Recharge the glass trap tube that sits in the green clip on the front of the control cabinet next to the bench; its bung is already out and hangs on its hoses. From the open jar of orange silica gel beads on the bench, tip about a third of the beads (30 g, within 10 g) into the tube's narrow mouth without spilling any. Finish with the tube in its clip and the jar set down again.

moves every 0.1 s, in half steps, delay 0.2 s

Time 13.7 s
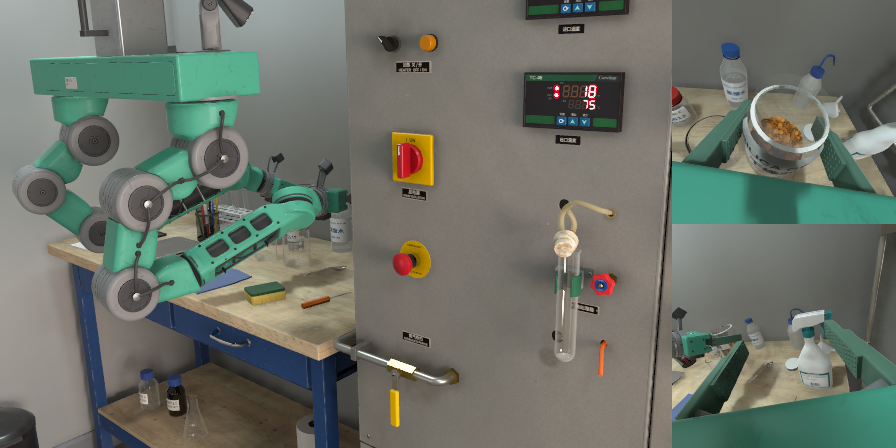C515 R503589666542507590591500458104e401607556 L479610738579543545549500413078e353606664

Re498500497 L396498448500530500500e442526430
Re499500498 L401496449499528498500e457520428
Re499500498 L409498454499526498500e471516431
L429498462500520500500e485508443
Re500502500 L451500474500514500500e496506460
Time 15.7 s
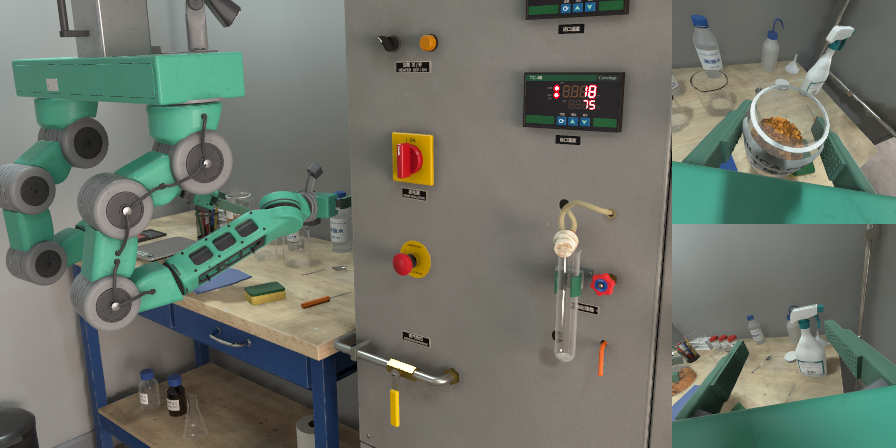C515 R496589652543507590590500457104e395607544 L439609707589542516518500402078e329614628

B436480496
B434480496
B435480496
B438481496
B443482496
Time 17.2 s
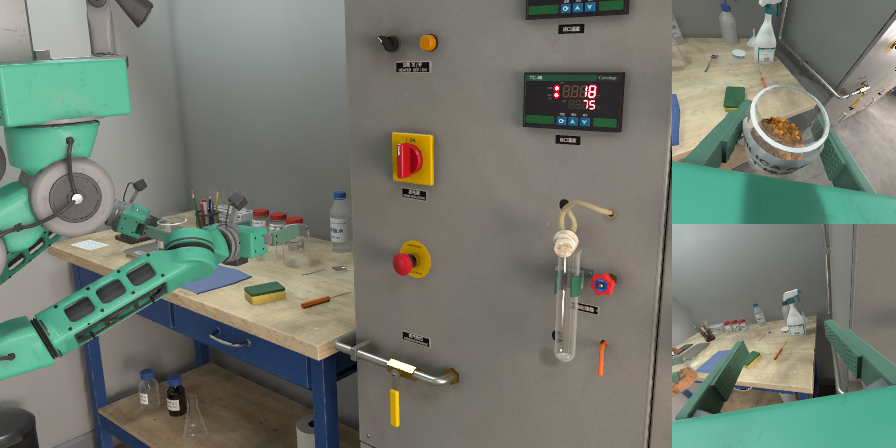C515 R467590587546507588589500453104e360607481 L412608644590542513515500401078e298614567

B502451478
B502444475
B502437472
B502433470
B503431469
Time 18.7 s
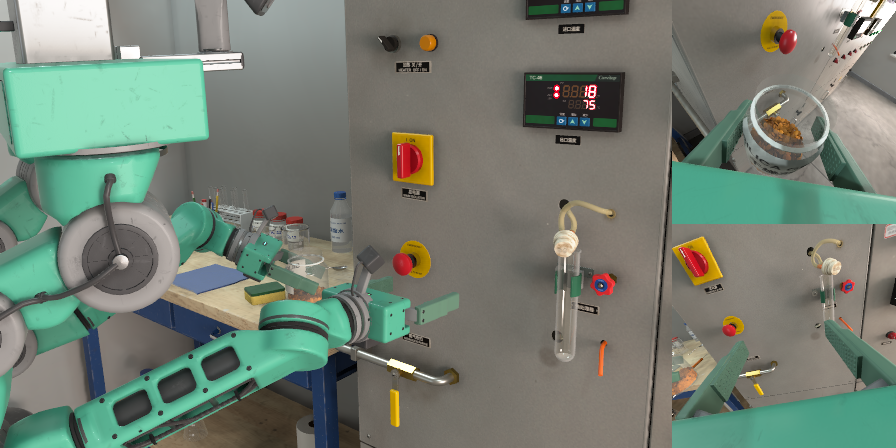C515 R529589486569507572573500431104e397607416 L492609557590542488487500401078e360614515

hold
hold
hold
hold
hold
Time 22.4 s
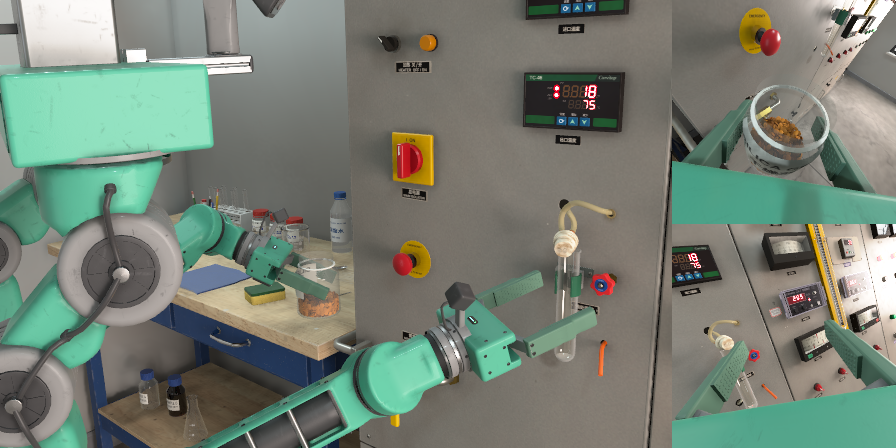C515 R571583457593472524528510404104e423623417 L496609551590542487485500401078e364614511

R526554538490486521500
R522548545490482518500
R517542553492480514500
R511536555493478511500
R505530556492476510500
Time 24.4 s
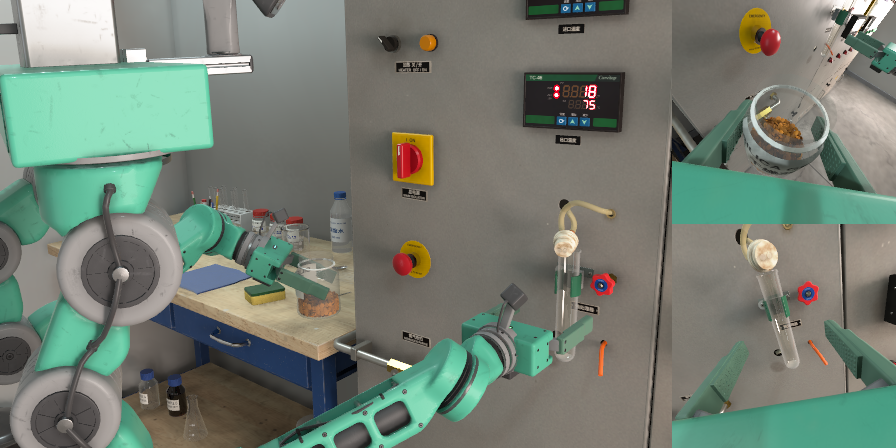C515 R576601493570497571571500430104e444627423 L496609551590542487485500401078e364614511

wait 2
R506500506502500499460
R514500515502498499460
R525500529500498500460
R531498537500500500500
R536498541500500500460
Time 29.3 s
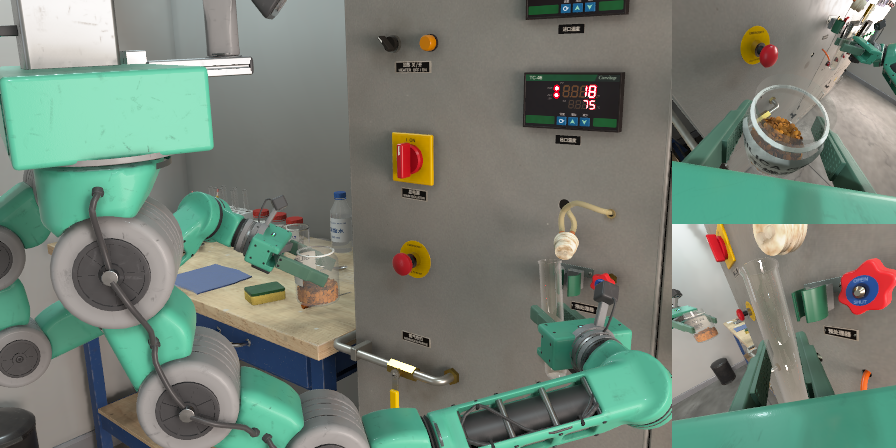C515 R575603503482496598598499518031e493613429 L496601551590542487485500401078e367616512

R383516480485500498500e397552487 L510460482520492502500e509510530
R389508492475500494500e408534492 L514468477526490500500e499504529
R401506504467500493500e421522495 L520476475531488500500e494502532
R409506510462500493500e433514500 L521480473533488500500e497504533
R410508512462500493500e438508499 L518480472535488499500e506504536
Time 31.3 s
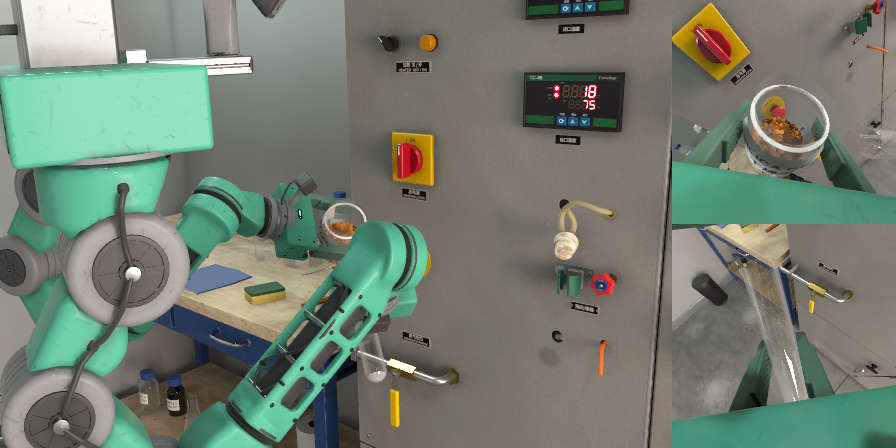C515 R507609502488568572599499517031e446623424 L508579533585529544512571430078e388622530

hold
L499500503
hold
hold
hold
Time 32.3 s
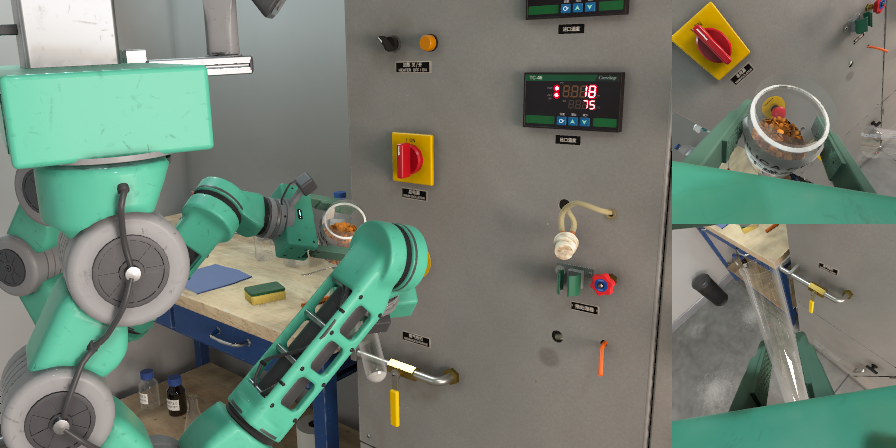C515 R507609502488568572599499517030e446623424 L508579533585529544512571430078e387622530

R499496503508500502500 L500500500506500501500
R499494506518500503500 L500502500511500502500
R499494506524500504500 L501504502521500503500
R500496504522500505500 L501506502529500505500
R499496503514500503500 L500506500535500506500
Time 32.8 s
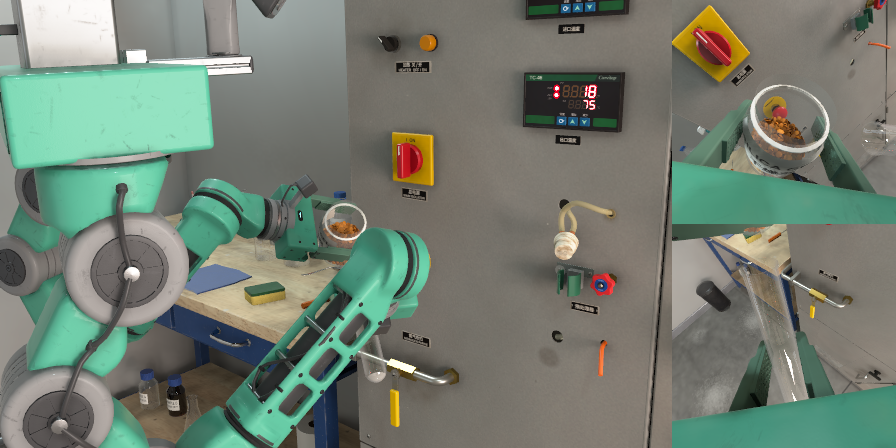C515 R506608502487562577599499517030e445623423 L508579533585528546511574434078e387622530

L501506497536500505500
R500498500 L501504497536500505500
L501504494538500507500
L502502492538500507500
L502500489538500507500
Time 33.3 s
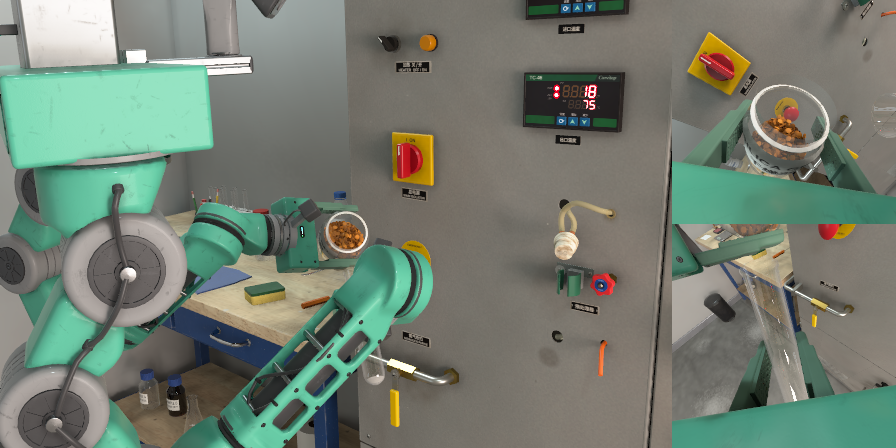C515 R506607503486556582599500517030e442624422 L508580533583518552507590458079e385623531

L501500487536500505500
L503498486536500505500
L502496485538500507500
L504492483538500507500
L503490482536500505500
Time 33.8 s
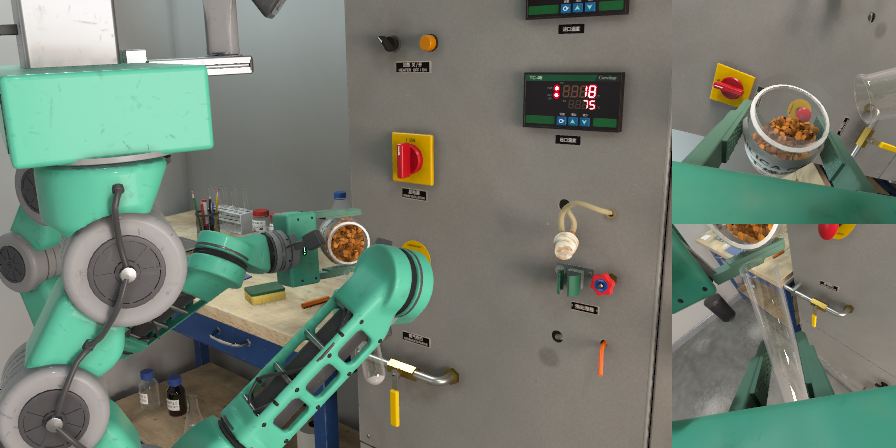C515 R506607503486556582599500517030e442624422 L509581530583505556502599488079e383624533

L504492483534500505500
L503494486527500504500
L502494492517500504500
hold
L500498500503502501500
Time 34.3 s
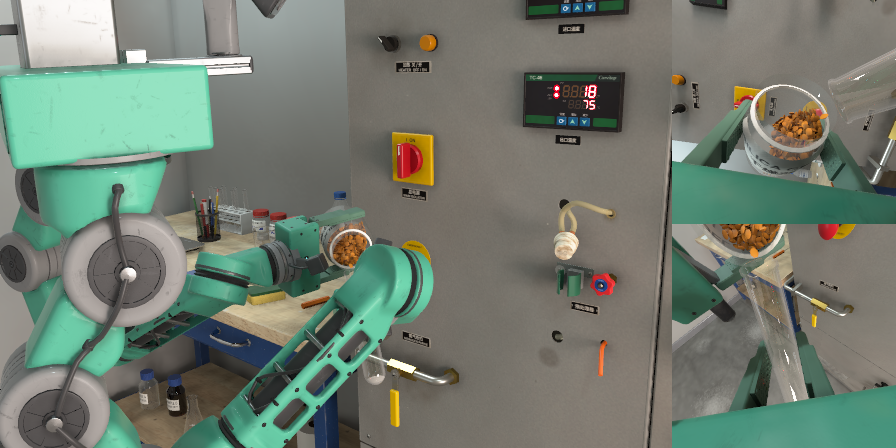C515 R506607503486556582599500517030e442624422 L509579526583494556497599515079e383624533

hold
hold
hold
hold
hold
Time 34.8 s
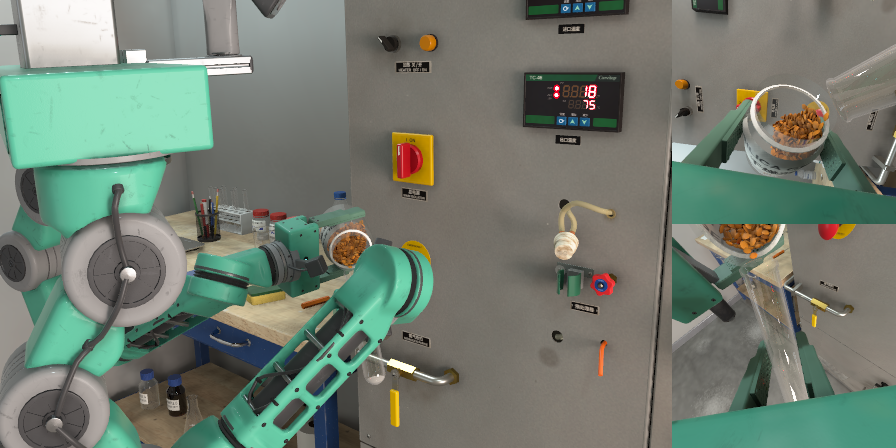C515 R506607503486556582599500517030e442624422 L509578526583493555497598517079e383624534

hold
L501500497504498500500
L501500494510496501500
L502498492517496501500
L501494490521498503500
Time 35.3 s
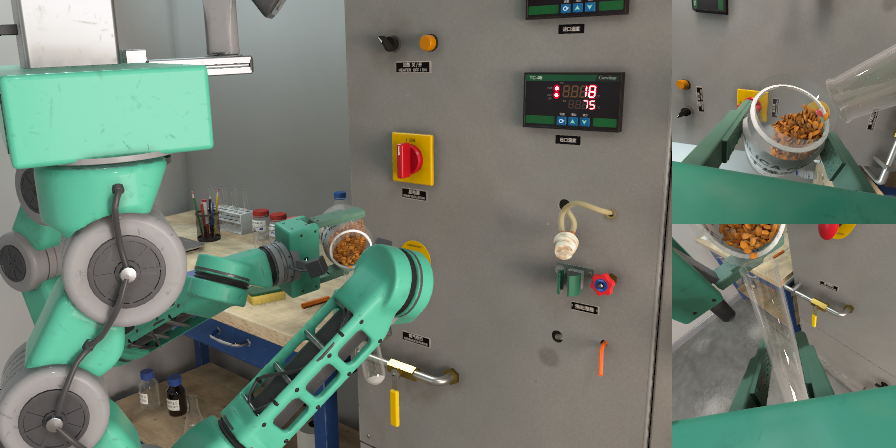C515 R506607503486556582599500517030e442624422 L509578526583492556497598519078e383624533

L500494493515500502500
hold
hold
hold
L502492492521500503500
L504488483535500506500
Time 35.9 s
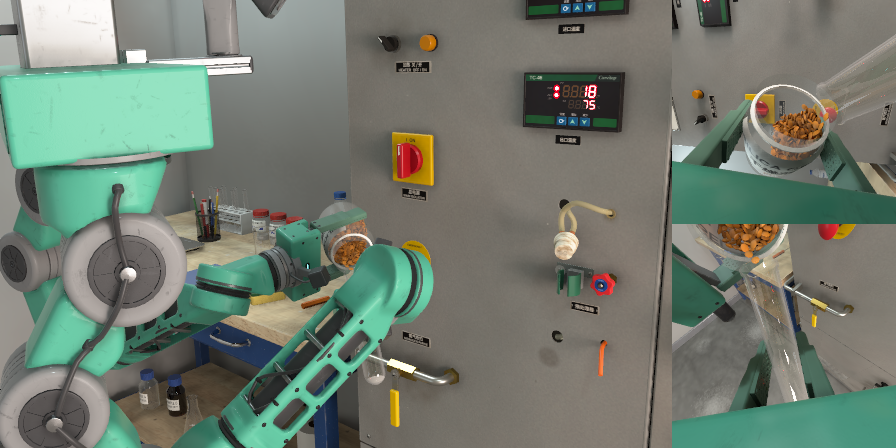C515 R506607503486556582599500517030e442624422 L509578524582487556495595529078e383624533

L501498494508500502500
L498510511473500496500
L499502506490500499500
L502490489527500504500
L503494493513500501500
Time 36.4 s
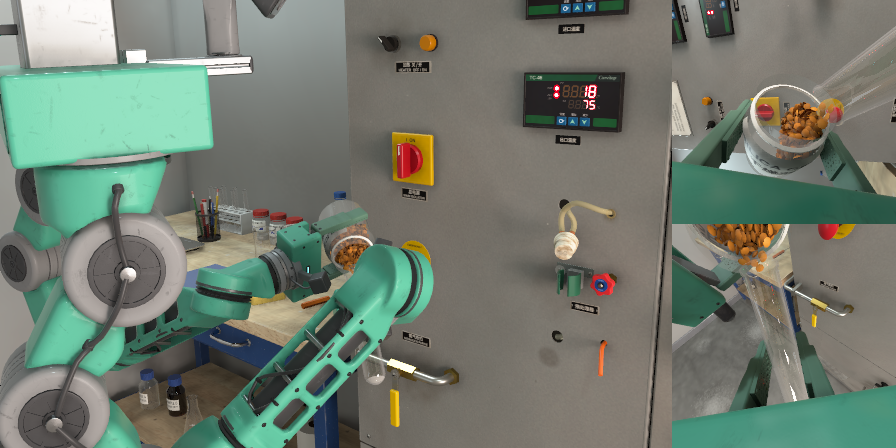C515 R506607503486556582599500517030e442624422 L510577524582485555495594533078e383624534

R500500500 L499508510478500495500
L500502504492500498500
L501490487528500506500
L500496493514500503500
L498506508478500495500
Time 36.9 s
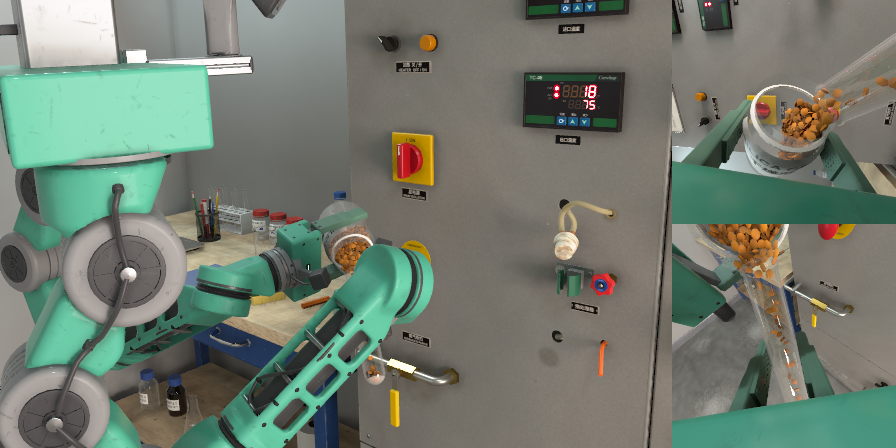C515 R506607503486556582599500517031e442624422 L510577524582485555495594533079e383624533

L499502506492500498500
L502490489527500504500
L501496494513500501500
L499508510476500496500
L500502504490500499500
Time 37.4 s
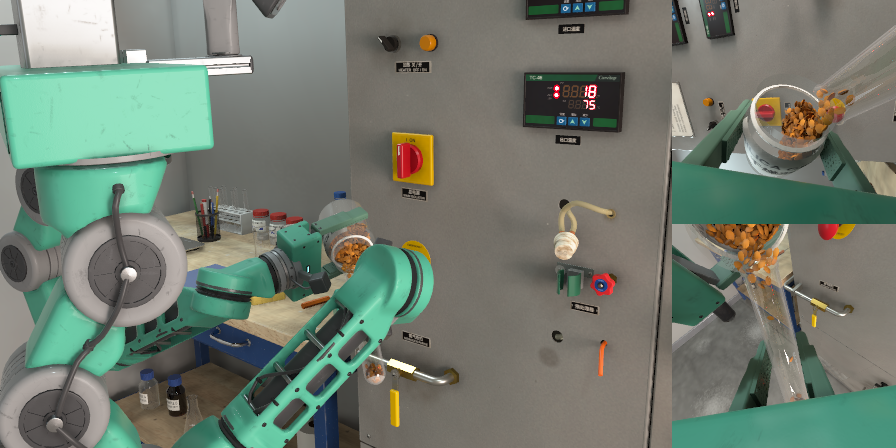C515 R506607503486556582599500517031e442624422 L510576523583482553493590542079e383624534

L502490489525500506500
L501496494513500501500
L498508511478500495500
L499502506492500498500
L501490487527500504500
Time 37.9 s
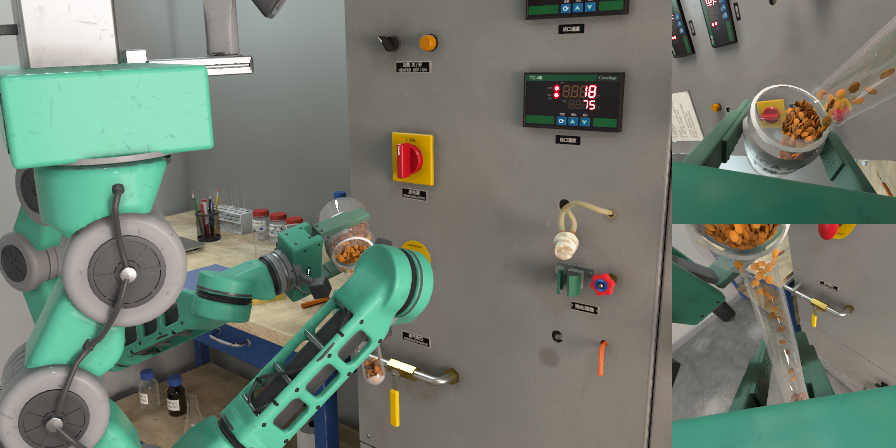C515 R506607503486556582599500517031e442624422 L510576522583481553492589544079e383624534

L500496493511500502500
L499508510476500496500
L500502504492500498500
L502492489527500504500
L501498494511500502500
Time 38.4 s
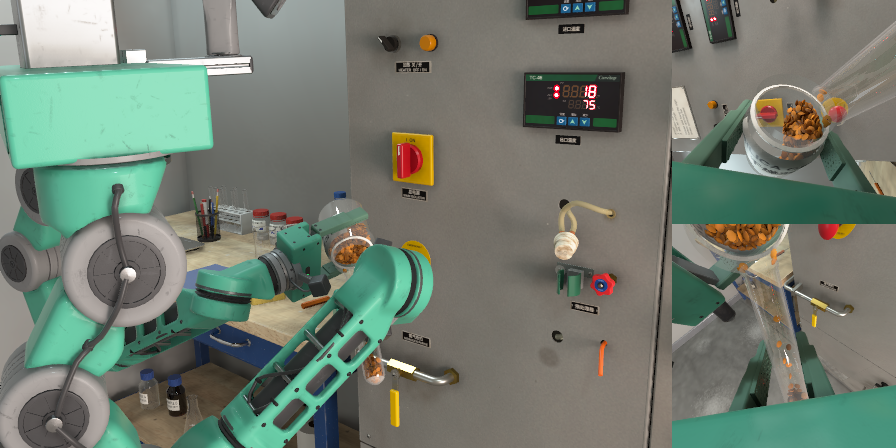C515 R506607503486556582599500517031e442624422 L510577523582483554494592538079e383625534

L498508511476500496500
L500502504489500498500
L502490489524500504500
L501496494511500502500
L496508512473500496500
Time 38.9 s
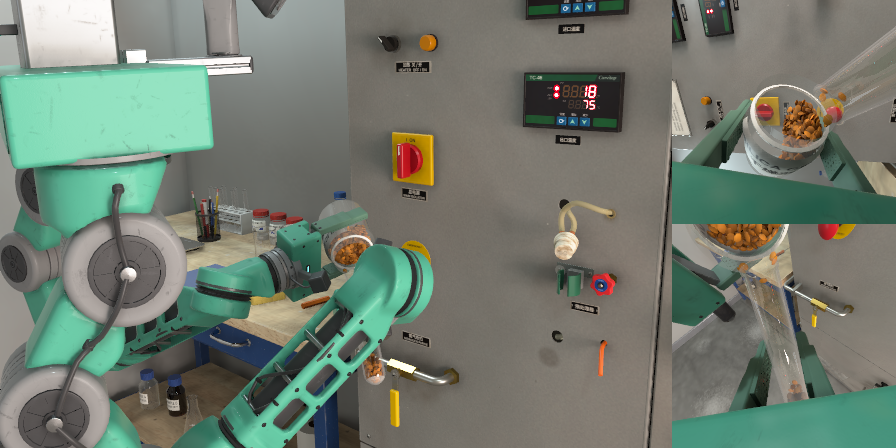C515 R506607503486556582599500517031e442624422 L510577523582484554494592538079e383625534

L496512517464500492500
hold
L501502502497500499500
hold
hold
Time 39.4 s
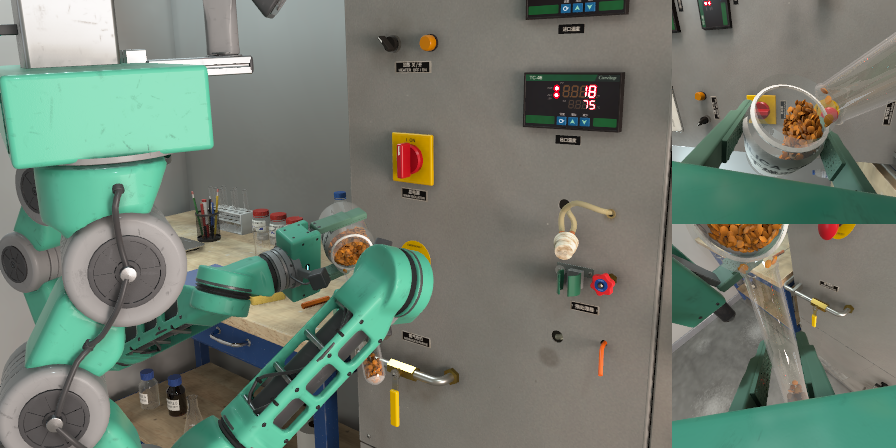C515 R506607503486556582599500517031e442624422 L510578524582486555495595531079e383625533

hold
hold
hold
hold
hold
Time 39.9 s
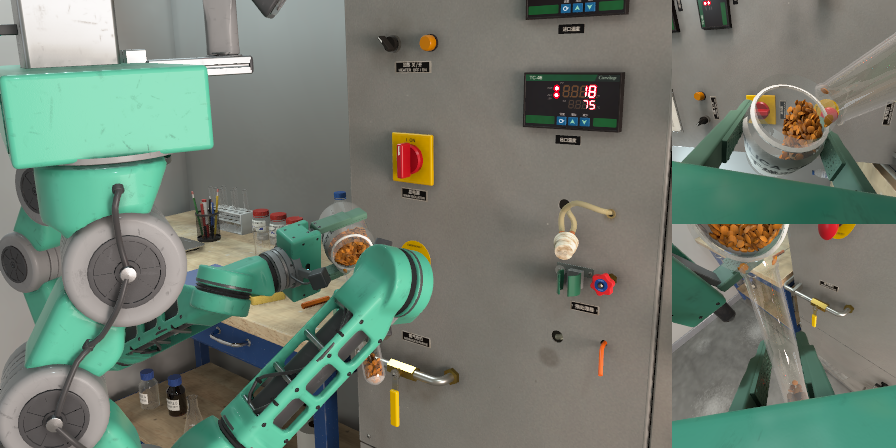C515 R506607503486556582599500517031e442624422 L510578524582486555495595531078e383625533

hold
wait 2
L502490489527500504500
L503482479546500509500
L502494492517500504500
L498508511478500495500
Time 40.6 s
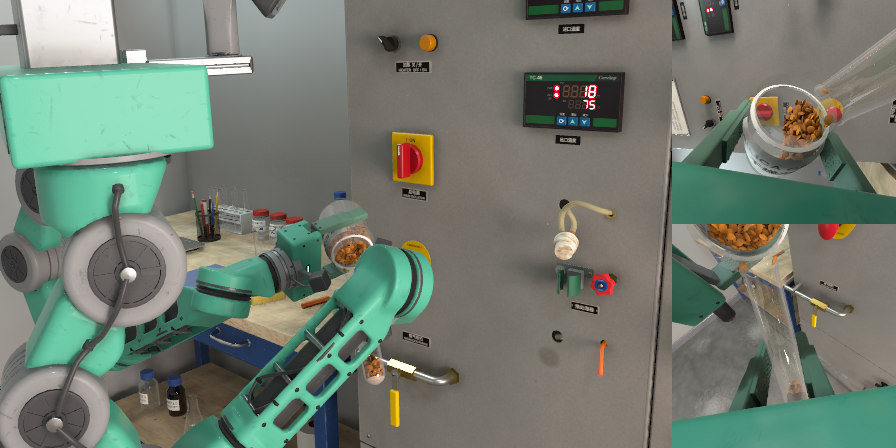C515 R506607503486556582599500517031e442624422 L510576523583482554493591540078e383625534

L499502506491500496500
L502492489525500506500
L501496494511500502500
L498508511476500496500
L499502506491500496500
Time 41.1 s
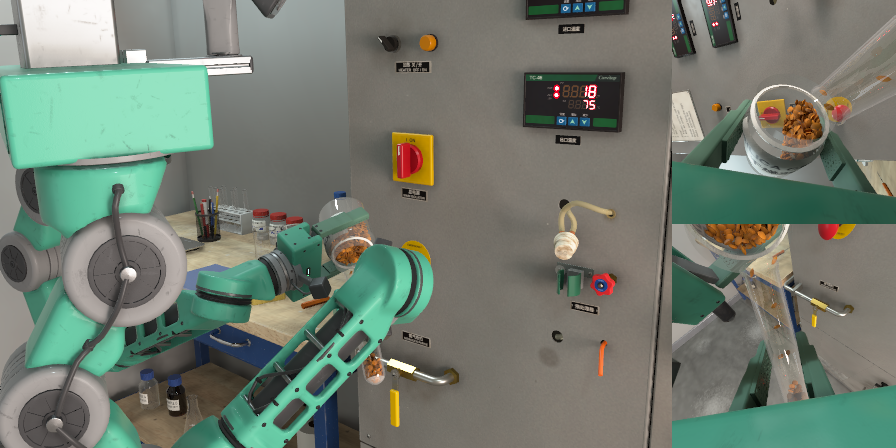C515 R506607503486556582599500517031e442624422 L510576522583480552491587548079e383625534

L502492489524500504500
L501496494511500502500
L499506510477500498500
L500502504492500498500
L502492489525500503500
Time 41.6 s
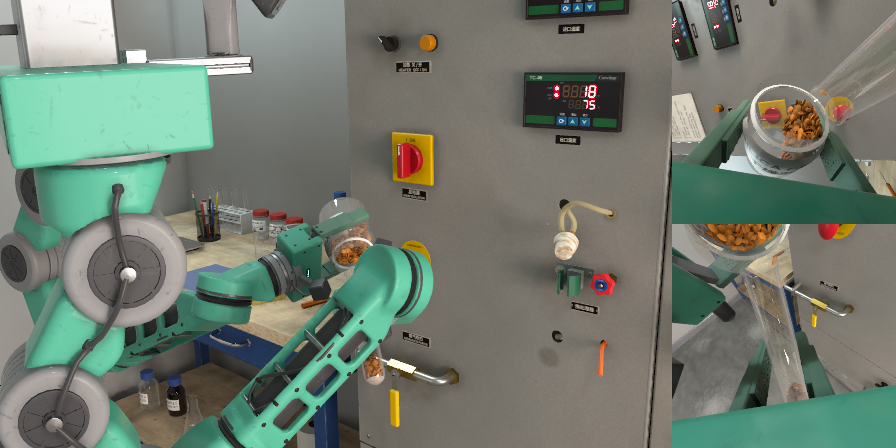C515 R506607503486556582599500517031e442624422 L510576522583481553492589544079e383625534

L501498494511500502500
L498506511476500496500
L499502506492500498500
L502492489525500503500
L500498493511500502500
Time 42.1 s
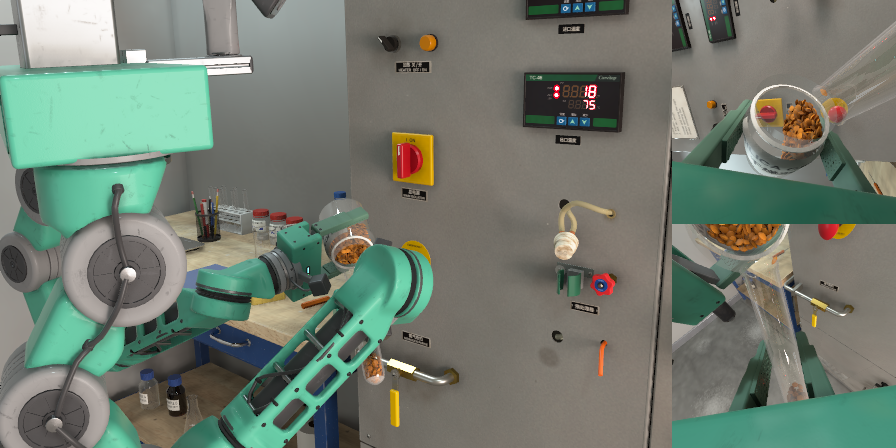C515 R506607503486556582599500517031e442624422 L510577523583483554493592539079e383625534

L498508511471500495500
L498510515464500495500
L499504510482500497500
L499500503
hold
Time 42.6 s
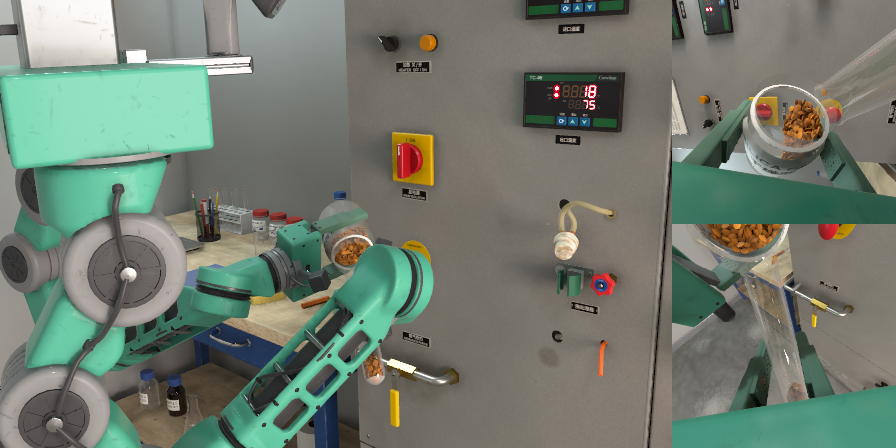C515 R506607503486556582599500517031e442624422 L510577524583486555494594534079e383625533

hold
hold
hold
hold
L501490487527500504500
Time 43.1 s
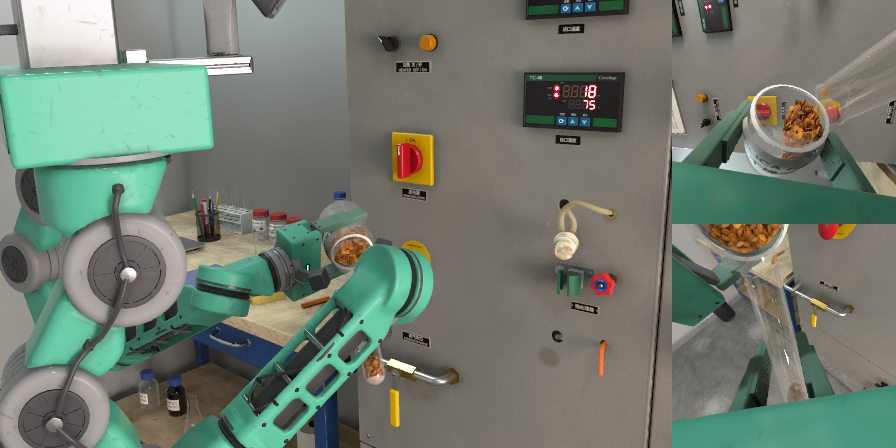C515 R506607503486556582599500517031e442624422 L510577524583486555494594533078e383625533

L503484479545500507500
L502494492518500503500
L499508510478500495500
L499502506492500498500
L502492489525500506500
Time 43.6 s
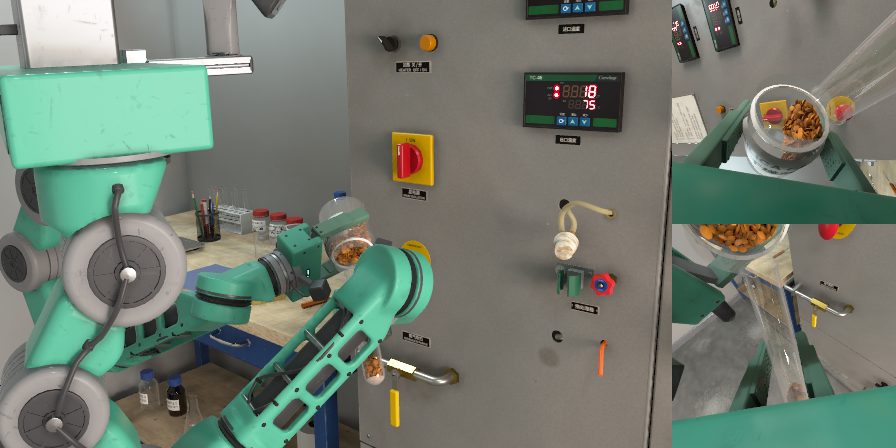C515 R506607503486556582599500517031e442624422 L510576522583480552492589546078e382625534

L501496494511500502500
L499508510476500496500
L500502504491500496500
L502492489525500503500
L501496494511500502500
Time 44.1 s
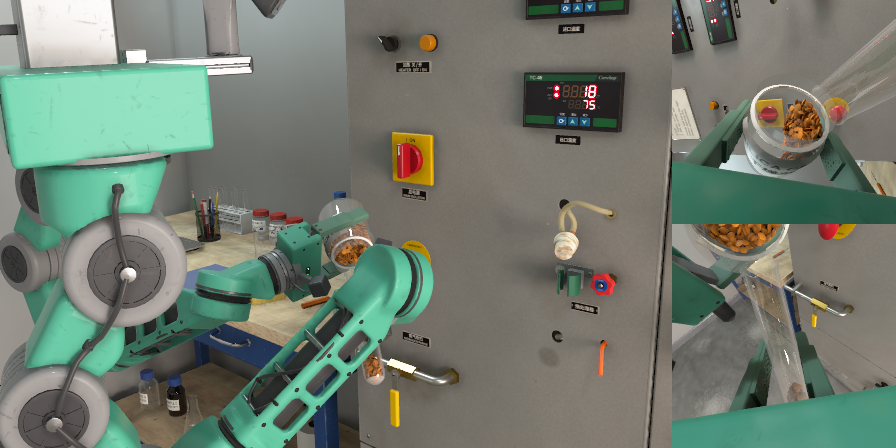C515 R506607503486556582599500517031e442624422 L510577523583483553493591540079e383625534

L498508511476500496500
L500502504490500499500
L502492489527500504500
L501496494511500502500
L498508511476500496500
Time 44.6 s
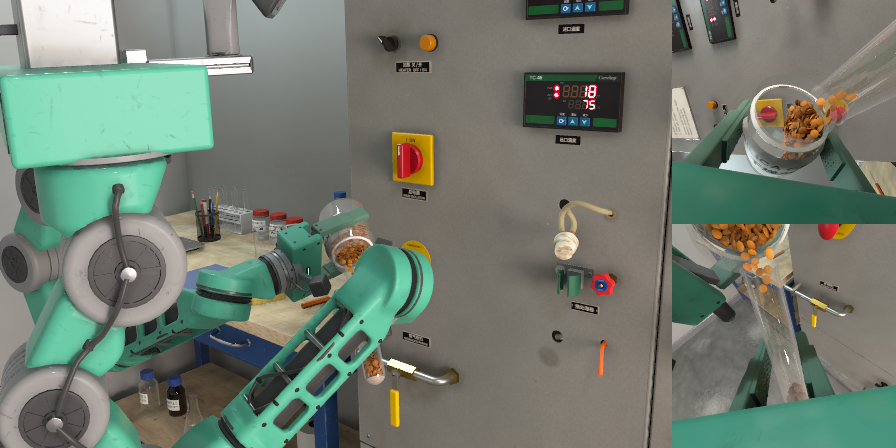C515 R506607503486556582599500517031e442624422 L510576522583481553492589545079e383625534

L500502504491500496500
L501490487525500503500
L501496494511500502500
L498506511476500496500
L499502506490500499500
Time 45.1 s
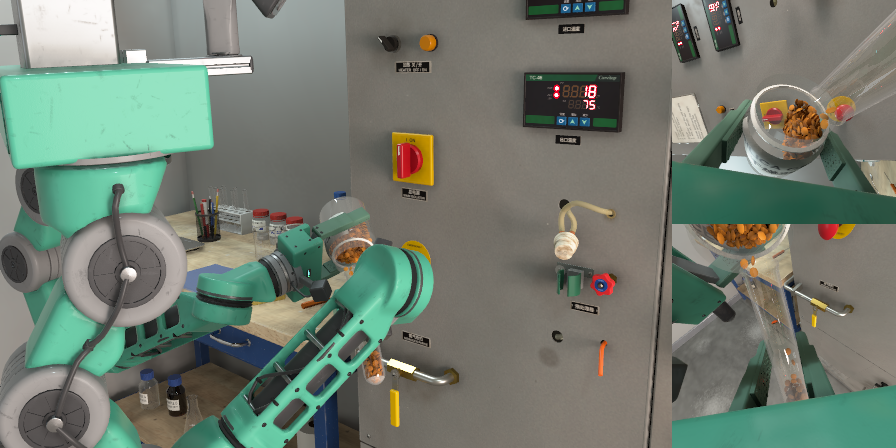C515 R506607503486556582599500517031e442624422 L510575521583477551491585552078e383625534

L501492487527500504500
L501496494513500501500
L499508513472500494500
L497510518462500493500
hold
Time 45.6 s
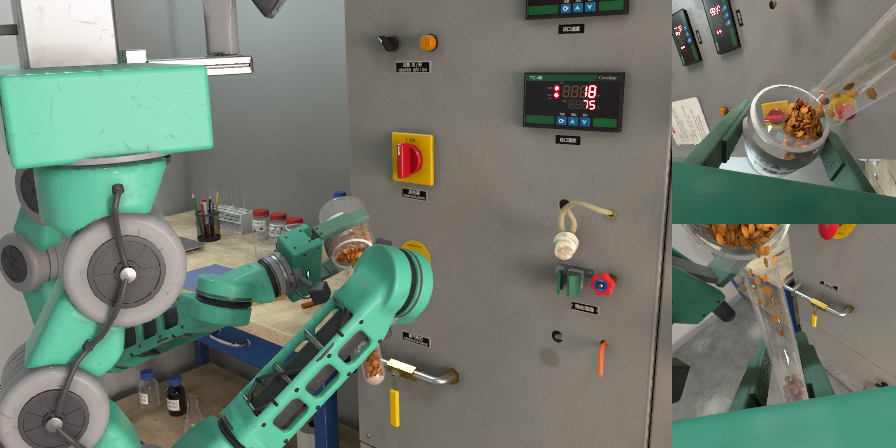C515 R506607503486556582599500517031e442624422 L510576522583479552492587548078e382625534

hold
hold
hold
hold
hold
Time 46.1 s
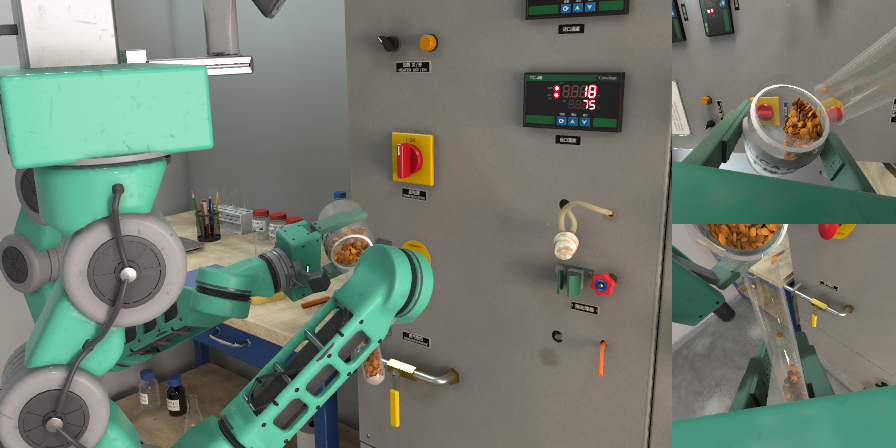C515 R506607503486556582599500517031e442624422 L510577523582484554494593536078e383625534

hold
hold
hold
L504492488527500504500
L505486478545500507500
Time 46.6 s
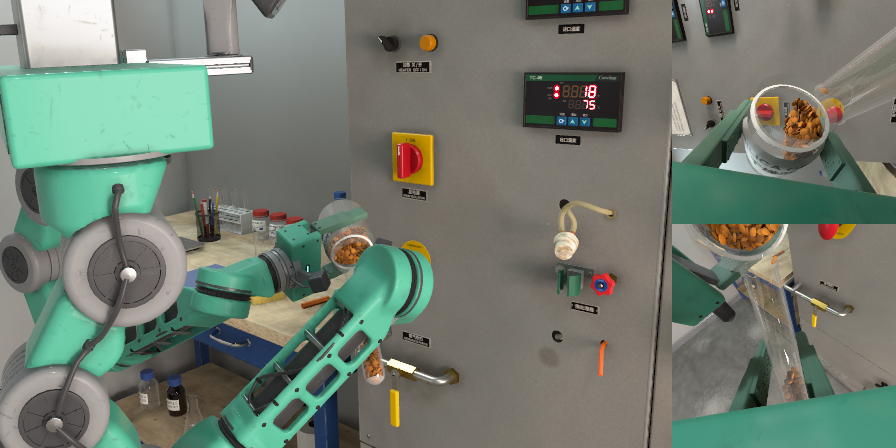C515 R506607503486556582599500517031e442624422 L510577523582484554494593537078e383625534

L502494492518500503500
L498506511478500495500
L499502506490500499500
L502492489525500506500
L501496494511500502500
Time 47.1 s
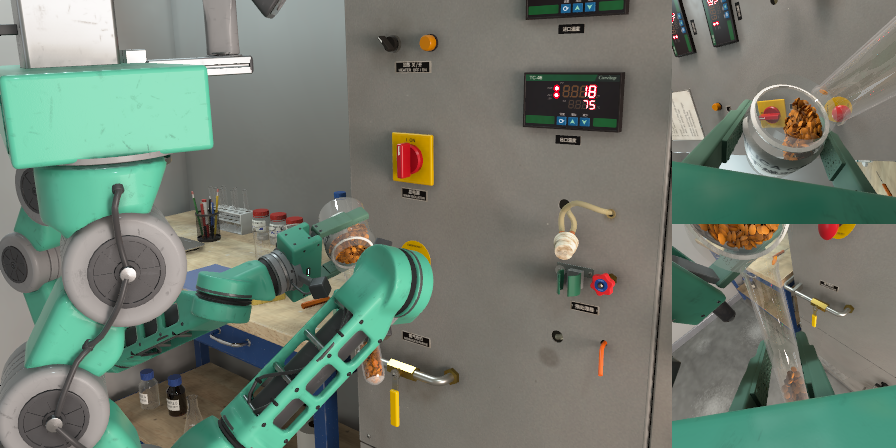C515 R506607503486556582599500517031e442624422 L510576522583481553493590543078e383625534

L498508511476500496500
L500502504490500499500
L501492487527500504500
L501496494510500501500
L498508511478500495500
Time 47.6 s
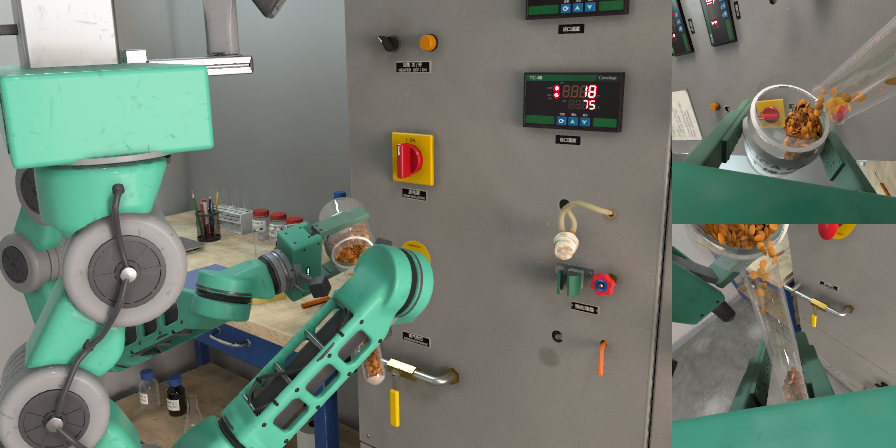C515 R506607503486556582599500517031e442624422 L510576522583480552491588547078e383625534

L500502504492500498500
L502492489527500504500
L501496494511500502500
L498506511476500496500
L500502504489500498500
